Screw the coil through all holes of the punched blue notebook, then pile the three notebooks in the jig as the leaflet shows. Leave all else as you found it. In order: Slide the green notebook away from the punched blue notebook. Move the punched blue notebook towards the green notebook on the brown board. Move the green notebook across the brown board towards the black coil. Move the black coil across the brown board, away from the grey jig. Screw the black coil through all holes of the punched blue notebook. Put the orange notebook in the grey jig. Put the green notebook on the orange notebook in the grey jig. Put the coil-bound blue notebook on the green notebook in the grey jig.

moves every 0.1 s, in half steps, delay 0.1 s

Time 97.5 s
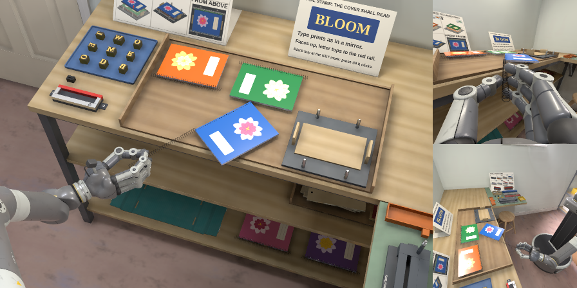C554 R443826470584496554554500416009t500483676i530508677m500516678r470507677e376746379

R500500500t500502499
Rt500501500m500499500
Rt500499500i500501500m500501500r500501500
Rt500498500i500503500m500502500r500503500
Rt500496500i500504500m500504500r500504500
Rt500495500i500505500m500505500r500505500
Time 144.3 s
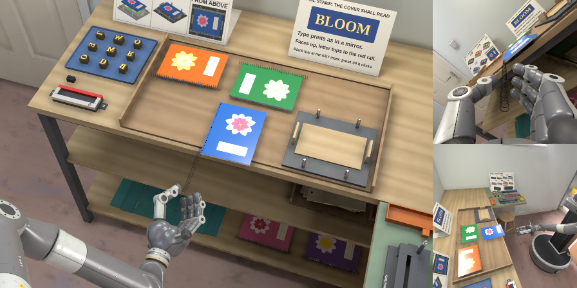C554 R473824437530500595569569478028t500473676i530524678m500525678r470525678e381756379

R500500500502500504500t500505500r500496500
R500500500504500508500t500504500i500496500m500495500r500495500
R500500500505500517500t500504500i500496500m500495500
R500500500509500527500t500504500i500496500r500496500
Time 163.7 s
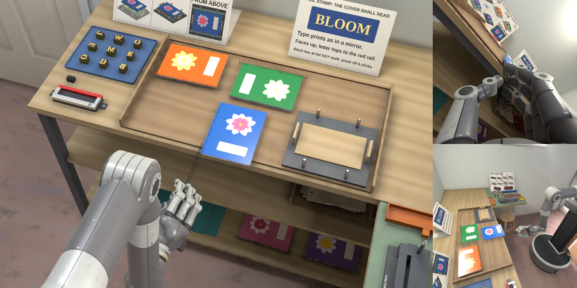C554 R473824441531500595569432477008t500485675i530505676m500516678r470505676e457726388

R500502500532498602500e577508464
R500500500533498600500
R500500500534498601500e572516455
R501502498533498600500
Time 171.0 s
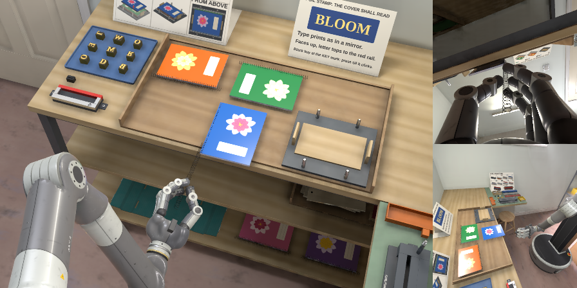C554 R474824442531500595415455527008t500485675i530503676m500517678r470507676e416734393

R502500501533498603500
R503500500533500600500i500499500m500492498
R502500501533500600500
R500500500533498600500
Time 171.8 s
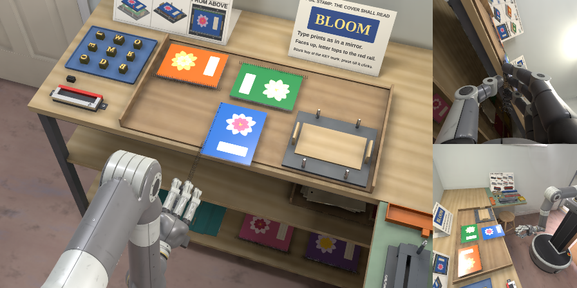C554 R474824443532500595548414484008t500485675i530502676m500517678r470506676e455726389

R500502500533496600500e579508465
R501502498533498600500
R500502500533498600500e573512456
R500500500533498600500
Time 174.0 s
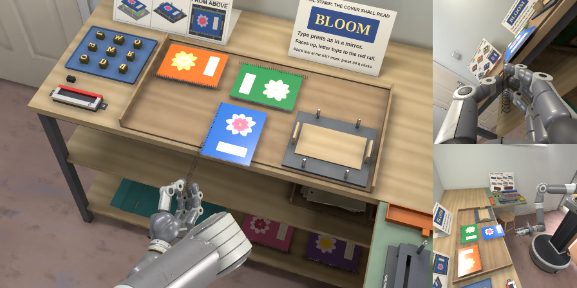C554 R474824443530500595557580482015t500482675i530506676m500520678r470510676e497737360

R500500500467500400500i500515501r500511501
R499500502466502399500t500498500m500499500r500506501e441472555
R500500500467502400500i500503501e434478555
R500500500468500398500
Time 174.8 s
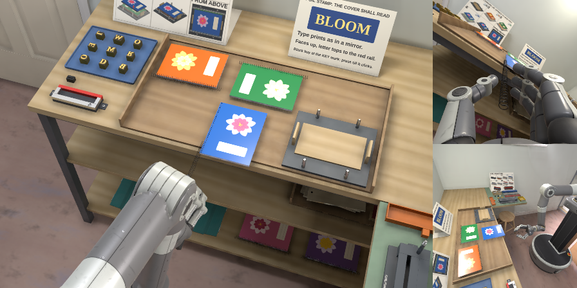C554 R474825443530500596576439477027t500473676i530524678m500524678r470524678e470727382

R499500502467502400500e410500536
R500500500468502398500
R498500499467502400500
R501502498467502400500
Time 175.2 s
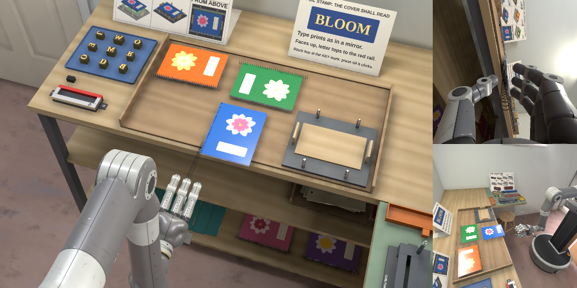C554 R474824443529500596509400497027t500473676i530524678m500524678r470524678e451727390

R500500500467502400500e402516517
R500500500467502400500
R498500499468502398500
R498500499470502400500
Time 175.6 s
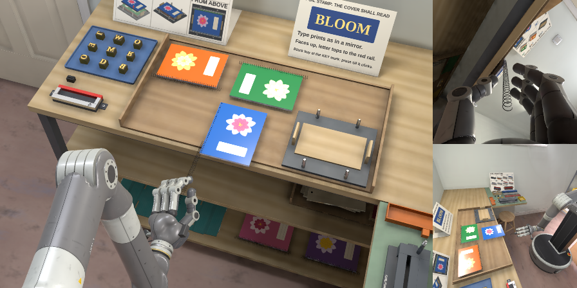C554 R474824443529500596437425520027t500473676i530524678m500524678r470524678e430730394

R500500500469502401500
R500500500467502400500
R500500497468502398500
R500502497467502400500e439528487
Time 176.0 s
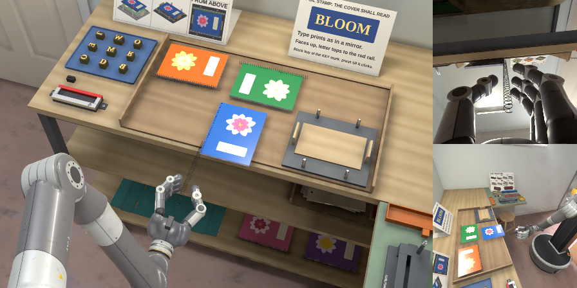C554 R474824443529500596404497529027t500473676i530524678m500524678r470524678e413736393

R500502500467502400500
R500502500467502400500
R498502499469502401500e448530482
R500500497470502402500
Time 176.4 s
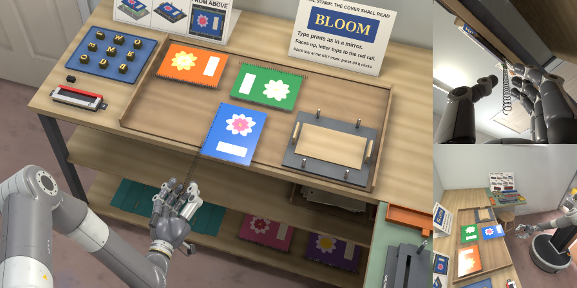C554 R474824443530500596432571521027t500474676i530524678m500524678r470524678e399743389

R501500498469500404500
R500500500469500404500e464526481
R500500500469502404500
R500502500471502405500
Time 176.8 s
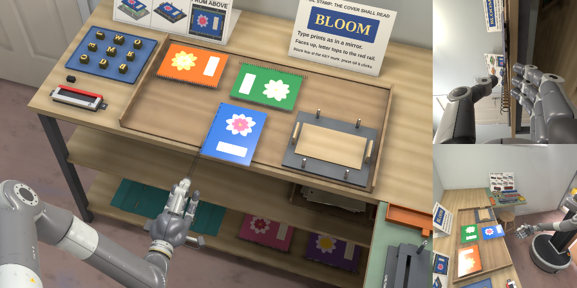C554 R474824443529500596500600500027t500474676i530524678m500524678r470524678e390749385

R498500499478500434500
R500500497491500473500
hold
hold
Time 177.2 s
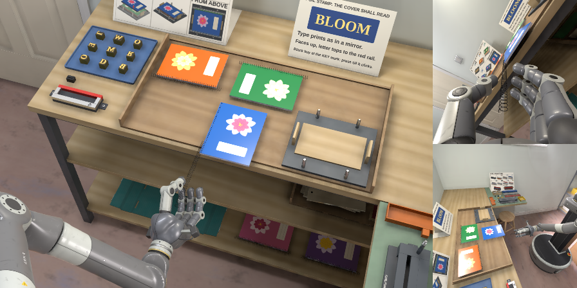C554 R474824443530500595547587485027t500474676i530524678m500524678r470524678e384754381

R499500502500500503500t500501500i500498500m500498500r500499500
Rt500504500i500495500m500495500r500496500
R501500498502500504500i500495500m500495500
R501500498504500508500t500504500i500495500m500495500r500496500
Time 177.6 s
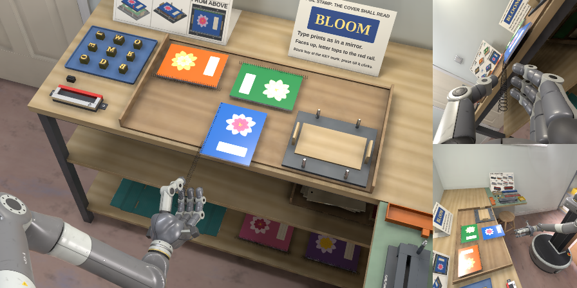C554 R474824443530500595546587485025t500474676i530523678m500523678r470523678e384754381

R500500500505500517500t500504500i500495500m500495500r500496500e509490507
R500500500509500527500t500504500i500495500m500495500r500496500
R502500501518500555500t500504500i500495500m500495500r500496500
R500498503527500582500t500504500i500495500m500494500r500496500e532472520
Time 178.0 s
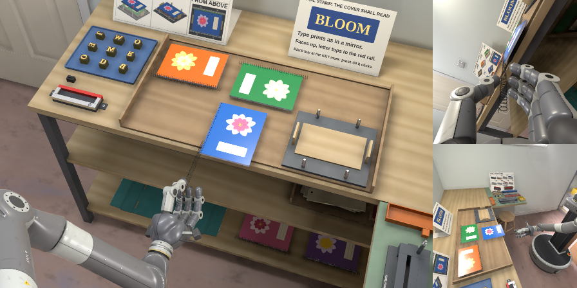C554 R474824443530500595534593489014t500479675i530517678m500517678r470518678e386753383

R502498501529500595500t500504500i500495500m500494500r500496500
R500500500531500596500t500499500i500495499m500499499r500496500
R500500500531500596500i500495500m500500499r500496500e542468521
R500500503531500596500i500495500r500496500
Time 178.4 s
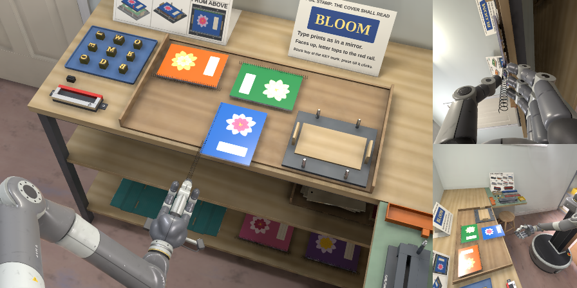C554 R474824443530500595467594510009t500481676i530511678m500514679r470514678e393747387

R502500501531500596500r500495500
R500500500531498599500r500495500e558468518
R502498501533498600500t500502499m500498499r500500499
R502500501534500601500t500506498i500498499m500497499r500500499
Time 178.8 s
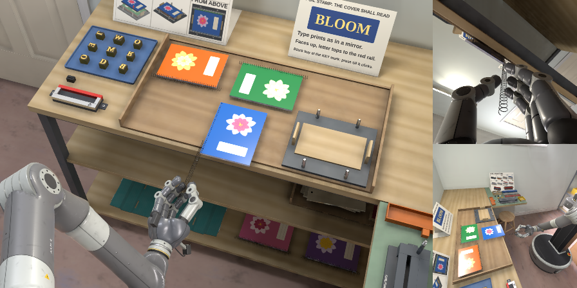C554 R474824443531500595414542528011t500480676i530507678m500514678r470509678e404739391

R502500501533500600500t500509497i500496498m500495498r500499498
R500500500533498600500r500498499e578470508
R503500500533498600500m500494498
R503498500533498600500m500493498r500498500
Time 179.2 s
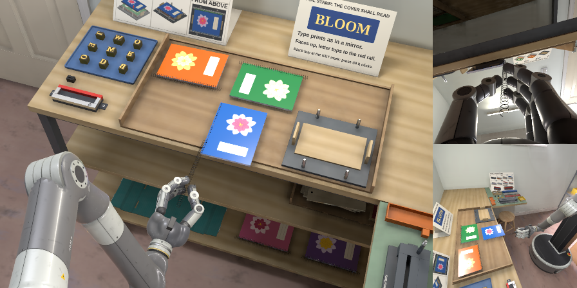C554 R474824443531500595412462529007t500483675i530504677m500514678r470508676e420733394

R500500500533498600500t500506498
R500500500532498602500
R502500501532498602500i500499500m500492498
R502500501533498600500
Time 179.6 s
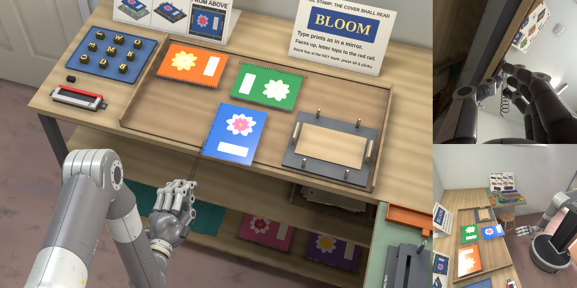C554 R474824444531500595466407511007t500484675i530503676m500514678r470506676e438728393

R500500500533498600500t500506498m500492497
R501502498533498603500r500499500e586498472
R501502498532498602500
R500502500533498600500
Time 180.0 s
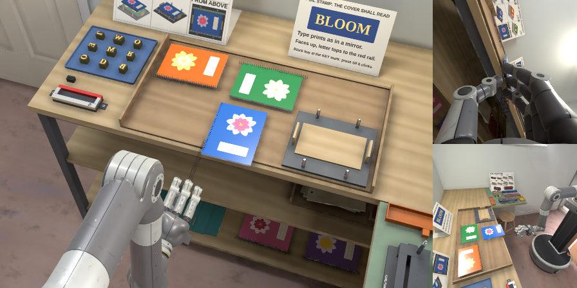C554 R475824444531500595542410486007t500483675i530502676m500514678r470506676e458726388

R500502500533498600500e578512460
R500502500532498602500
R500502500533496600500e569512455
R501500498533498600500
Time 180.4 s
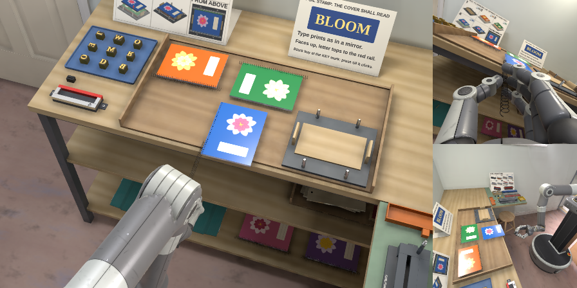C554 R474824444531500595591471470007t500484675i530502676m500514678r470505676e476728379

R498502499533498600500e564520449
R498502499534498601500e555528449
R498502499533498600500
R500500500531498599500e549530445
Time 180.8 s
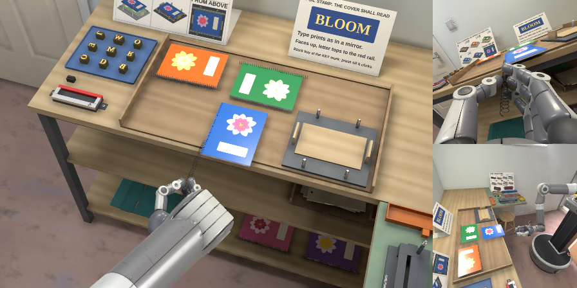C554 R475824444531500595582550473007t500484675i530502676m500514678r470505676e490733368

R500500500522498571500
R498502499510498529500
R498502499
hold
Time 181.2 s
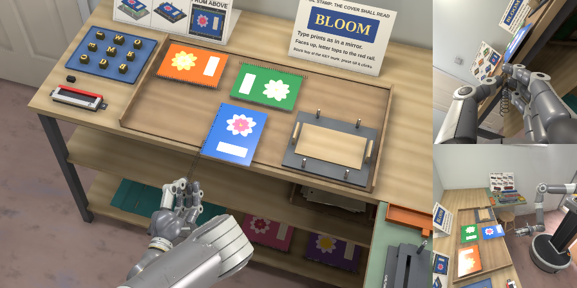C554 R475824444531500595546588485007t500484675i530502676m500514678r470505676e498738359

Ri500499500
Rt500503499m500496499
R500500500498500499500t500499500i500501500m500501500e504502495
R500500500498500496500t500498500i500503500m500502500r500502500e507504491
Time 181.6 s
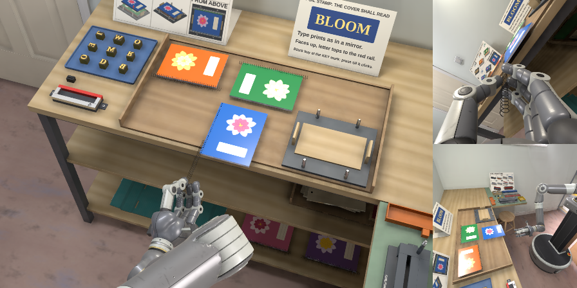C554 R475824444531500595546587485007t500484675i530501676m500514678r470505676e498738359

R500500500498498493500t500497500i500504500m500503500r500504500e510504487
R500500500497498488500t500496500i500505500m500504500r500505500
R500500500493500479500t500490500i500517501m500509500r500515501
R498500499485500452500t500490501i500518502r500515502
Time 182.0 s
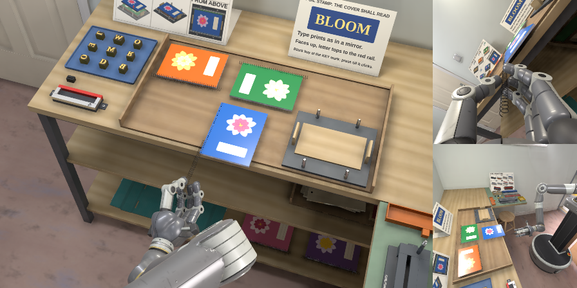C554 R475824444530500595551584484013t500481675i530505676m500517678r470508676e499739357

R498500499474500420500i500516502r500513502e461470549
R499500502469502404500t500498501m500502500r500507501
R499500502467502400500t500501500i500504500e444470558
R500500500467502400500r500502500
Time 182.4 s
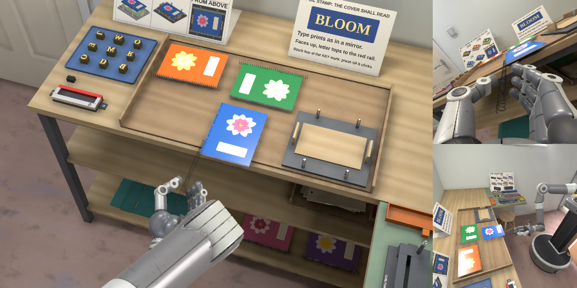C554 R475824444530500595586542473029t500472676i530522678m500525678r470522678e492734366

R499498502468500398500e432474556
R499500502467502397500
R499500502467502400500e425484550
R500500500467502400500
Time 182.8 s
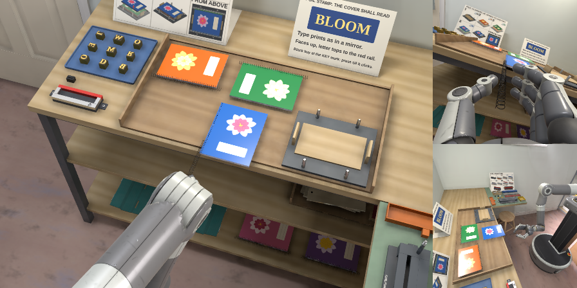C554 R474824444530500595588462472028t500473676i530524678m500525678r470524678e477728378

R499500502467502400500
R497502500467502400500e416498538
R498500499467502400500
R500500500467502400500
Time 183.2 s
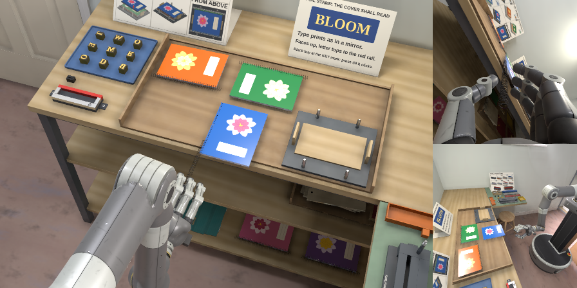C554 R474824444530500595534407489028t500473676i530524678m500525678r470524678e460726387

R500500500467502400500e408508526
R500500500467502400500
R498500499467502400500
R498502499467504400500
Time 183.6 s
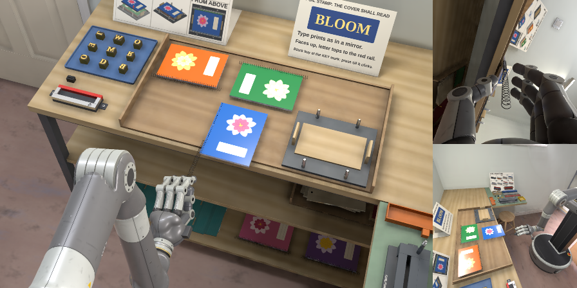C554 R474824444530500596458410513028t500473676i530524678m500525678r470524678e440727393

R500502500467504400500
R500502500467502400500
R498500499467502400500
R498502499467502400500
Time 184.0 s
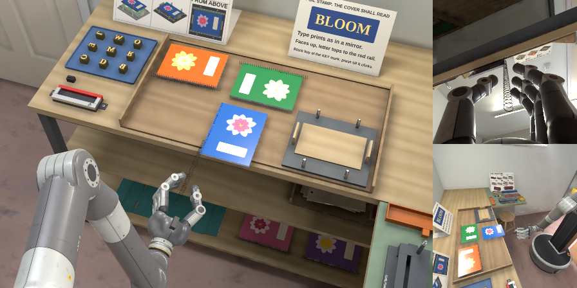C554 R474824444530500595409471529028t500473676i530524678m500525678r470524678e421732394

R498502499467502400500
R500502497467502400500
R501500498467502400500e440526486
R500500500466502401500
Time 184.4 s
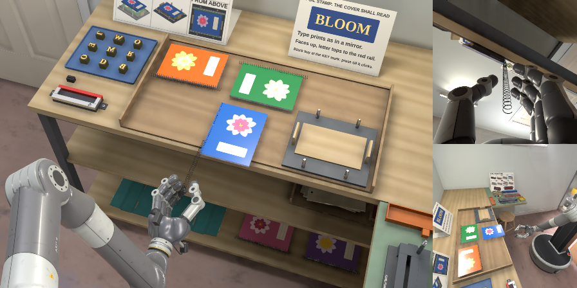C554 R474824444530500595417550527028t500473676i530524678m500525678r470524678e405739391

R498502499467502403500e452528483
R498500499469502404500
R501502498468502405500
R498502499468502405500e462528480
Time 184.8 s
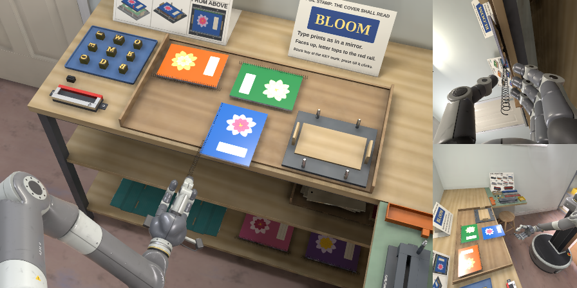C554 R474824444531500595476597508028t500473676i530524678m500525678r470524678e394746387

R498500499468500405500
R500500500474500423500
R500500500487502462500
R500500500497502490500
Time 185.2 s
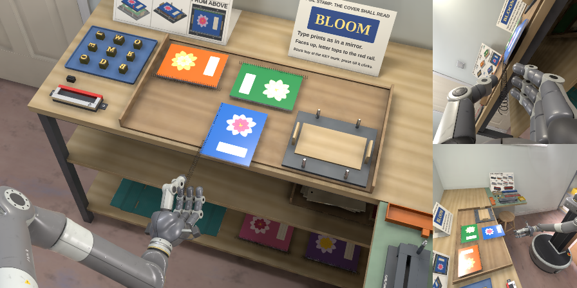C554 R474824444531500595542589486028t500473676i530524678m500525678r470524678e386752383

hold
hold
Rt500505500i500496500m500494500r500495500
R500500500500500503500
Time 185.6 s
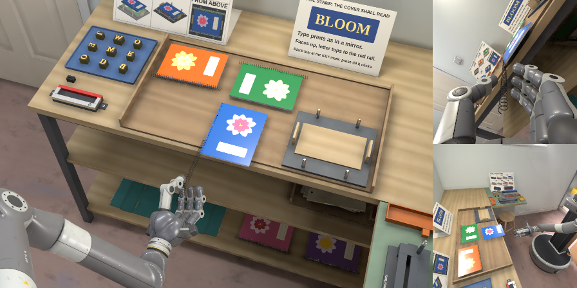C554 R474824444532500595546587485028t500473676i530524678m500525678r470524678e385752382

R500500500501500506500t500505500i500496500m500494500r500495500
R501500498502500507500t500505500i500496500m500494500r500495500
R501500498504500514500t500505500i500496500m500494500r500495500
R500500500509500527500t500505500i500496500m500494500r500495500e514490508
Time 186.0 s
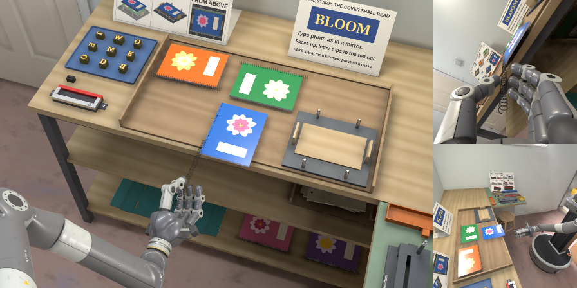C554 R474824444532500595542590486014t500479676i530519678m500517679r470518678e385752383

R502498501519500556500t500505500i500496500m500494499r500495500
R502500501529500582500t500500499i500496500m500499499r500495500e535474520
R500500500533500593500t500499500i500496500r500495500
R502500501532500595500i500495500r500495500e542470521
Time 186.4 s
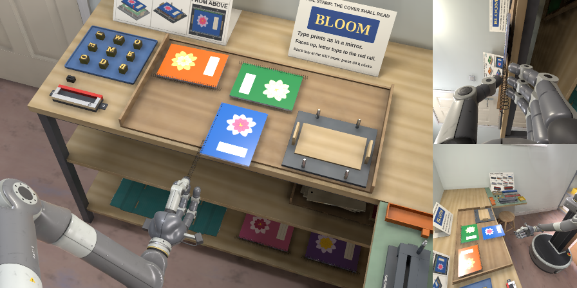C554 R474824444532500595495600502010t500481676i530515678m500515679r470513678e390748386

R502500501531498596500i500495500r500495500
R502500501533498597500i500495500
R500500500534500596500i500495500e555468518
R500498500534500599500t500504498i500500499m500498499r500499499
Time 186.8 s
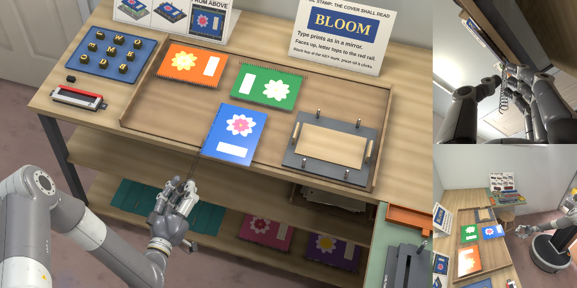C554 R474825445532500595430567524011t500480676i530509678m500515678r470508678e400742390

R502500501534498601500t500507498i500499499m500496499r500498499
R502500501533498600500t500510496i500499498m500495498r500496498
R502500501534498599500i500498499e569470509
R502500501534500599500i500498499m500493498
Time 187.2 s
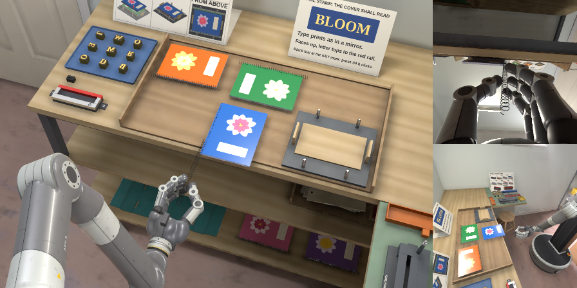C554 R474824445532500595406492532008t500483675i530508677m500515678r470505677e413735393

R502500501534500601500
R500500500534498601500
R502500501534498601500
R502500501534498601500t500506498m500492497
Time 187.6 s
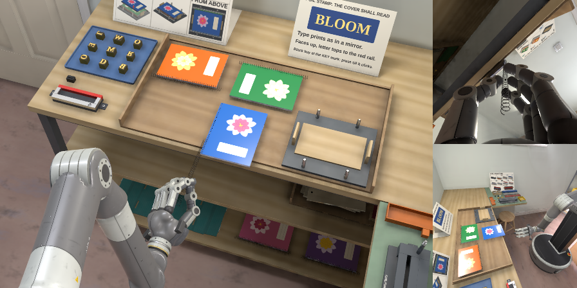C554 R474824445532500595441422520008t500484675i530506676m500515678r470503676e430729394

R500500500534498599500
R502500501534498599500
R503500500534498601500
R503500500534498601500
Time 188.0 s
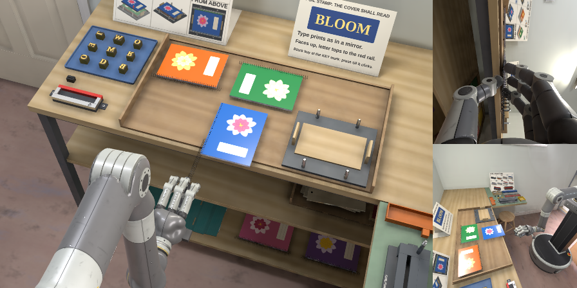C554 R474824445533500595514401495008t500484675i530506676m500515678r470503676e450726390

R500502500533498600500
R500502500533498600500e578508463
R500502500534498601500
R500502500536498600500e574518454
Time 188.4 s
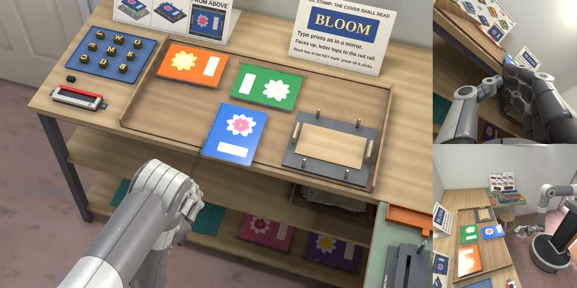C554 R475824445533500594578443473008t500484675i530506676m500515678r470503676e469727383

R501502498536498600500
R500502500534498601500e565520450
R500500500533498600500
R498502499534498599500e553526450
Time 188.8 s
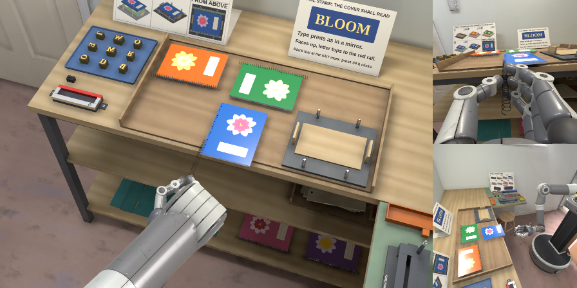C554 R475824446533500594592522468008t500484675i530506676m500515678r470503676e485732372

R500504497536498600500
R500502500534498599500e548534443
R501500498524498570500
hold
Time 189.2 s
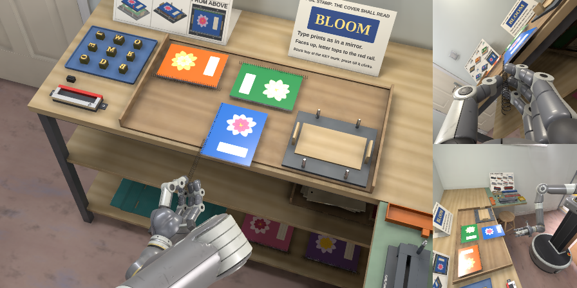C554 R475824446533500594551584482008t500484675i530506676m500515678r470503676e497739360

R497500500502498504500
hold
hold
Rt500502499m500496499
Rt500499500m500501500
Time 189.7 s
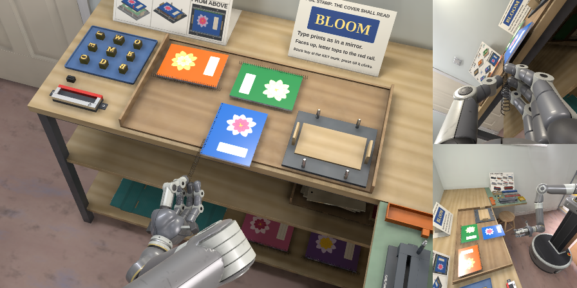C554 R475824446532500595546587484008t500484675i530506676m500515678r470503676e499740357

R501500498498500496500t500498500i500502500m500502500r500502500
R501500498498500493500t500497500i500504500m500503500r500504500
R500500500497500488500t500496500i500505500m500504500r500505500
R499500502493500479500t500490500i500514501m500509500r500517501
